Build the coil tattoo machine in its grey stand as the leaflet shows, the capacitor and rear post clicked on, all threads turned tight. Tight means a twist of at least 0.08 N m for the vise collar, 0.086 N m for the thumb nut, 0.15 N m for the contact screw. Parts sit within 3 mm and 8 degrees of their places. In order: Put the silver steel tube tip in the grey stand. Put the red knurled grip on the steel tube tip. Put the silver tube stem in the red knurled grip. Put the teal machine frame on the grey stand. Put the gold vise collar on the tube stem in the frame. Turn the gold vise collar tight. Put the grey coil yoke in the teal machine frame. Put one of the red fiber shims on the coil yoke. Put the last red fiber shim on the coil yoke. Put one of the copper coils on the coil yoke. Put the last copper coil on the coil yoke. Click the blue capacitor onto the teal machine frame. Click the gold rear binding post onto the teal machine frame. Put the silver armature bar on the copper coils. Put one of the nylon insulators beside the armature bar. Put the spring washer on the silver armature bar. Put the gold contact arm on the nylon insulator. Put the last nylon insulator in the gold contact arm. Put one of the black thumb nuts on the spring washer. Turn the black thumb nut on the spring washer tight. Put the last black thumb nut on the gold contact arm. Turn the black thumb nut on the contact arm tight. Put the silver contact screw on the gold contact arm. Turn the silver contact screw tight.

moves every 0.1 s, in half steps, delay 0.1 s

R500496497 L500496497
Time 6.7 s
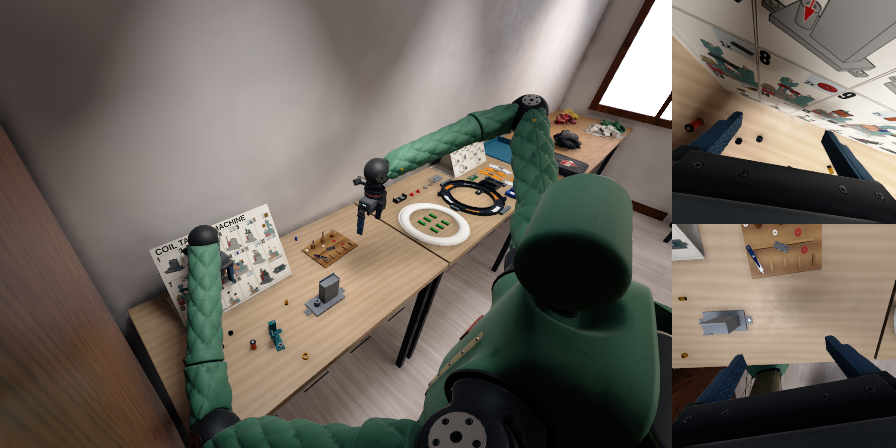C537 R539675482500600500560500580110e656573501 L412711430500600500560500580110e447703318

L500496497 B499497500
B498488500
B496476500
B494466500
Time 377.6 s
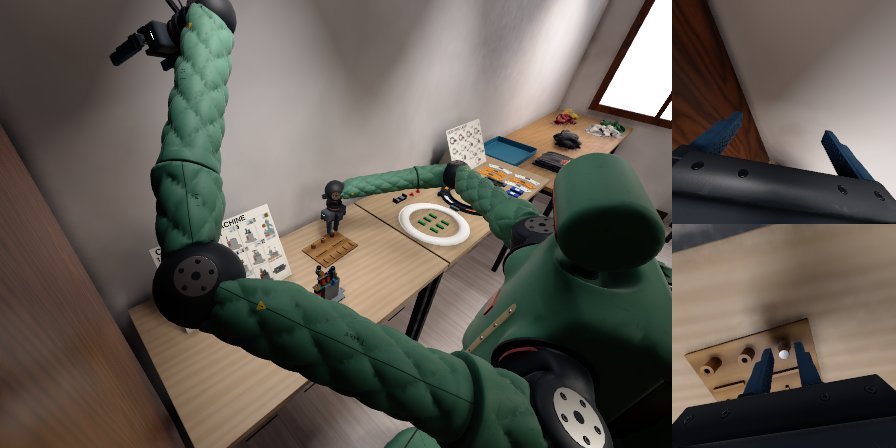C537 R508730539500600500573500568030e633649540 L395543443415547524538524589110e462584323

hold
hold
hold
R500490497500500500497
R500482497500500500497
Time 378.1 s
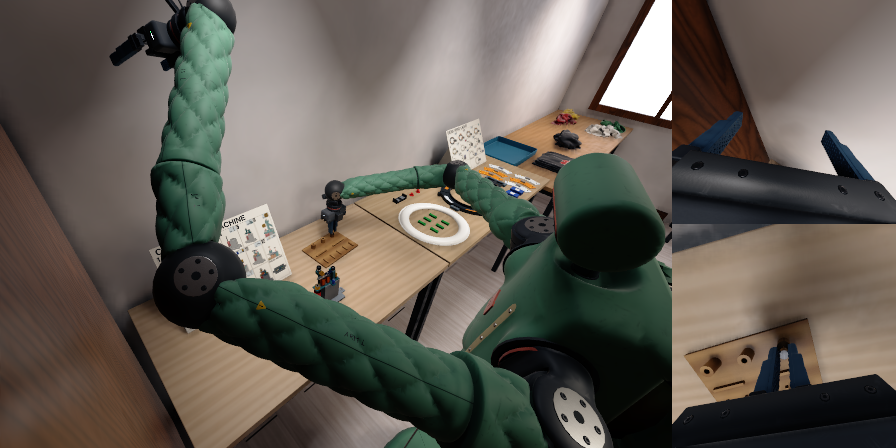C537 R509730539500600500573500568013e633649540 L395543443415547524538524589110e462584323

R500468497500500500497
R501458494500500500506
R500442484
R499428470500494500500
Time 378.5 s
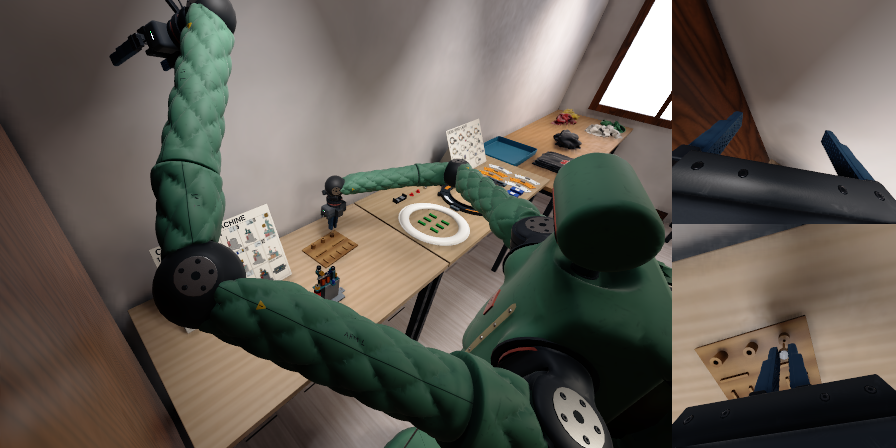C537 R508723539500600500573500568013e634647541 L395543443415547524538524589110e462584323

R495414447500482500500
R493414425500472500500e473474502
R492422414500466500500e466480499
R492430405499460498500e459488497
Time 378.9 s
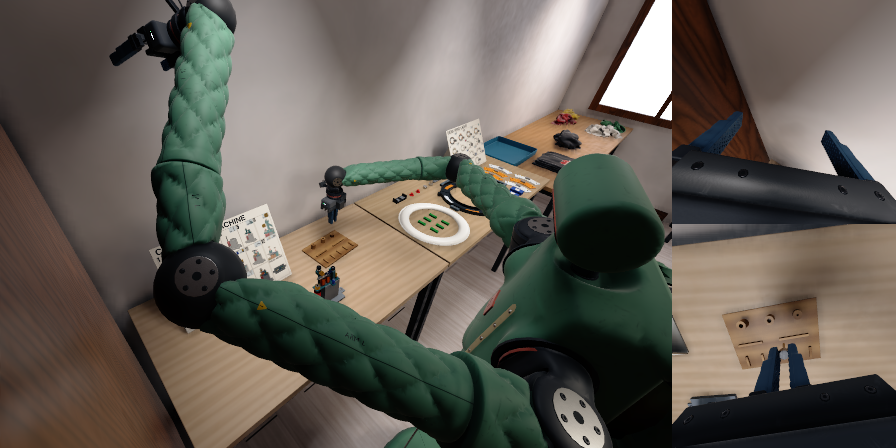C537 R507705526499600500561500579013e634642541 L395543442415547524538524589110e462584323

R491442401499458498500
R490448397500458500500
R491452391500456500500
R491460394500456500500
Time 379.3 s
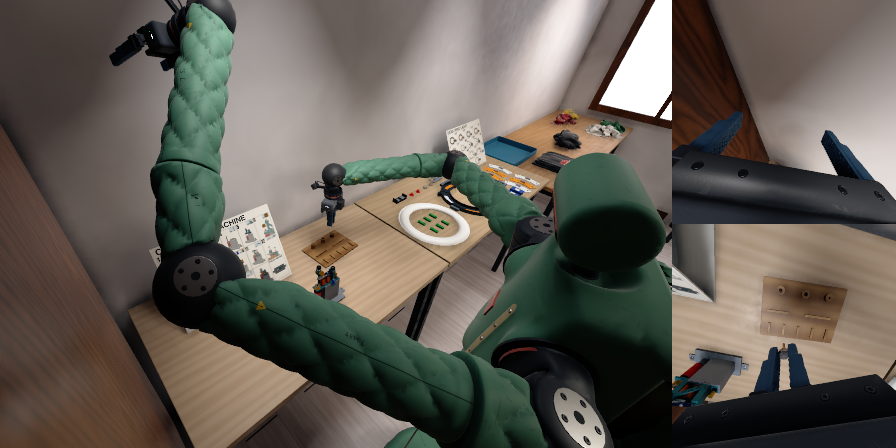C537 R505693505500600500534500594013e628638541 L395543443415547524538524589110e461584323

R490464390500456500500e436494491
R491468388499456498500e431494489
R491472385499456498500e426498486
R490476387500458500500e424502482
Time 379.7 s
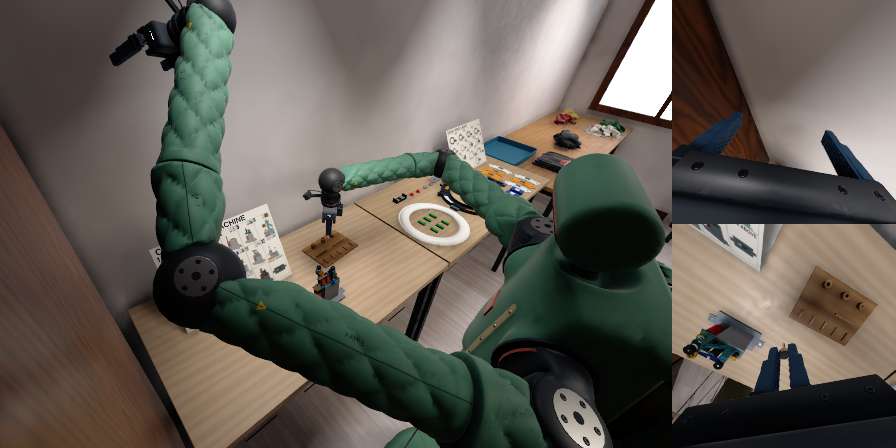C537 R503686481500600500500500600013e617636539 L395543442415547524538524589110e462584323

R490482387500460500500e421506479
R490486387500462500500e419506476
R491494394500468500500e419504473
R492498405500476500500
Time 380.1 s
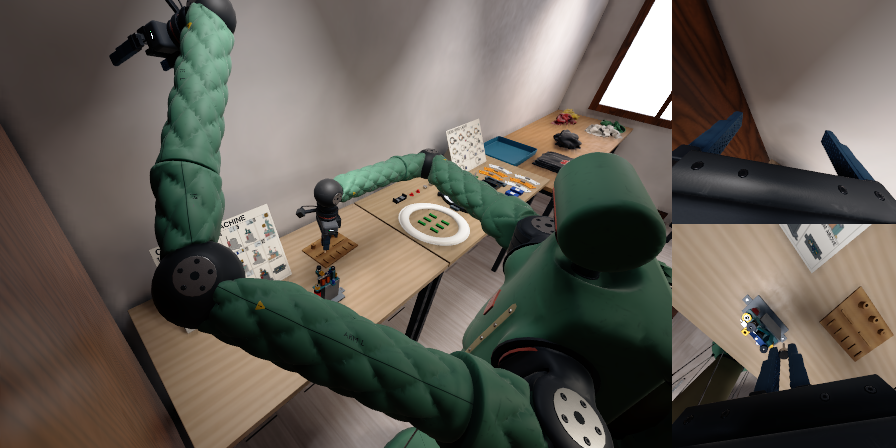C537 R500683457500600501470499595013e600636535 L395543443415547524538524589110e462584323

R495502424500486500500
R497508446
R500518469
R500522487
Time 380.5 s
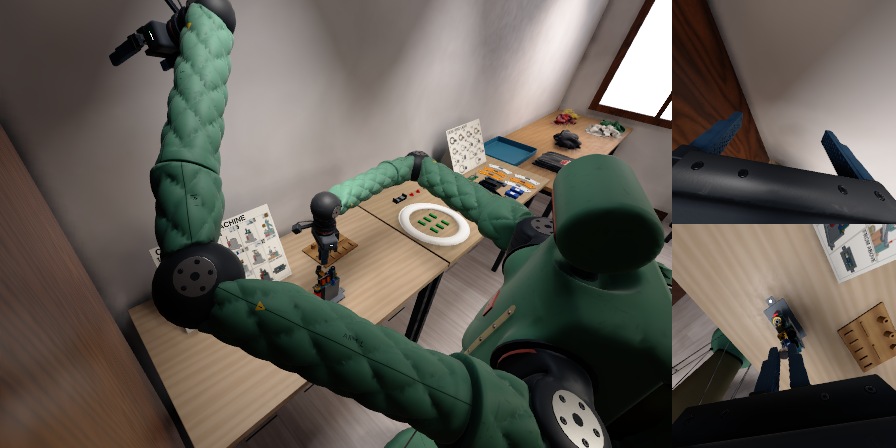C537 R499685442500600501462499592013e588637531 L394543442415547524538524589110e462584324

R500516497
R502508499
hold
hold
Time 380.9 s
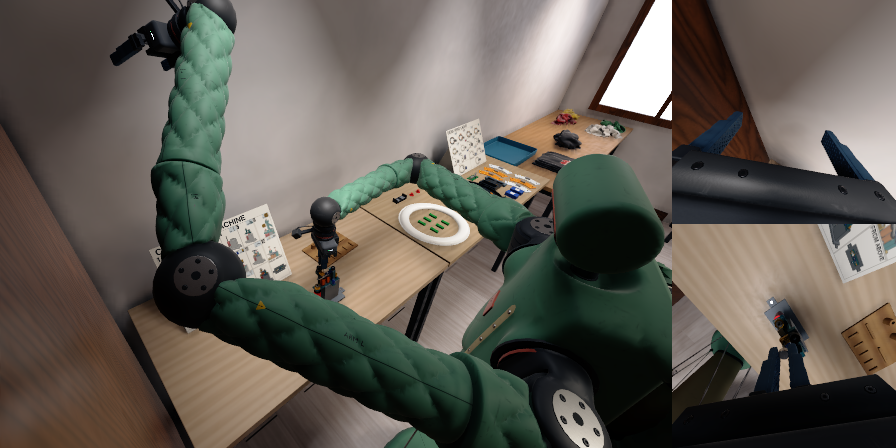C537 R499689442500600501462499593013e588639530 L395543443415547524538524589110e462584324

hold
hold
R500498497
hold
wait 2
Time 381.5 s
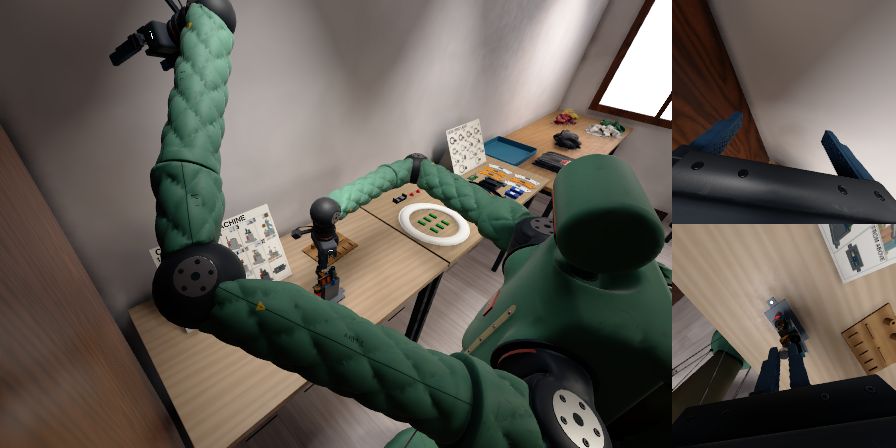C537 R499689442500600501462499593013e588639530 L395543443415547524538524589110e462584324

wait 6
R502496499
hold
R502498499
R502502496
R502504496
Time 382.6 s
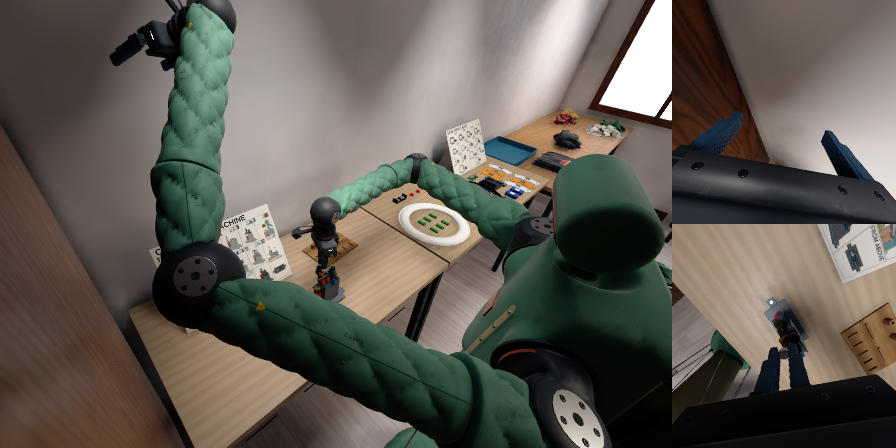C537 R499689442500600501462499593013e588639530 L395543443415547524538524589110e462584324

R500506497
R500506497
R500508497
R502508496
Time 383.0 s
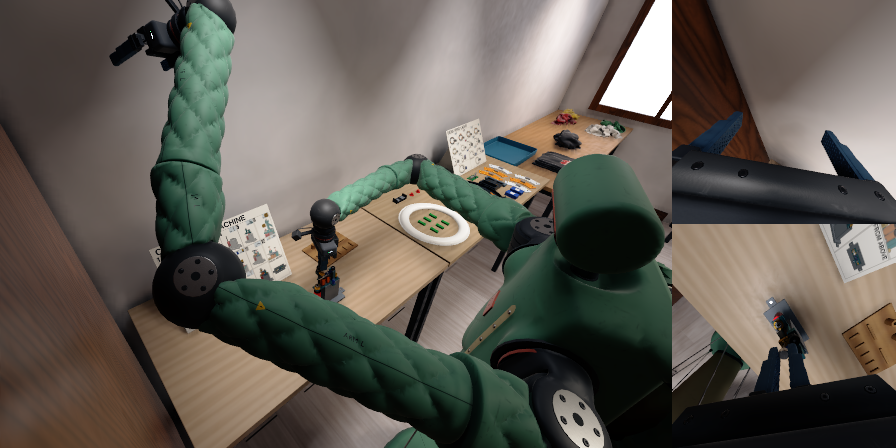C537 R499691442500600501462499593013e588640530 L395543443415547524538524589110e462584324

R502506496
R502502496
hold
hold
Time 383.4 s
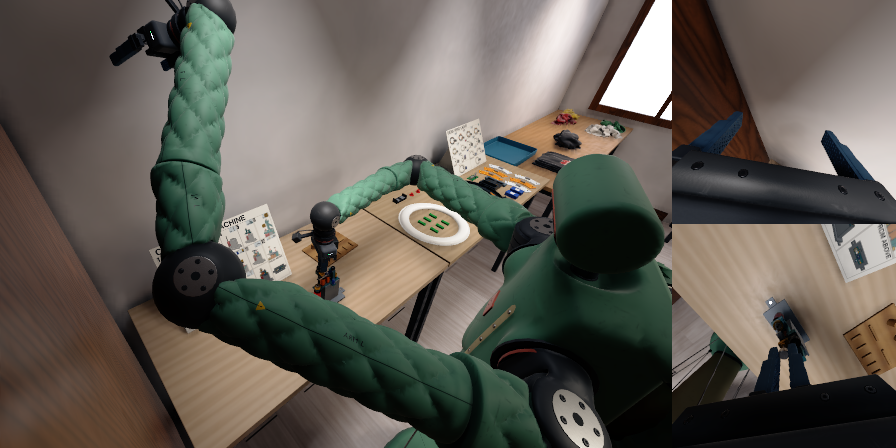C537 R499693442500600501462499593013e588641530 L395543443415547524538524589110e462584324

R500498497500546500500
R500498497500592500500
R500498497500606500500e495512497
R502498496500610500500
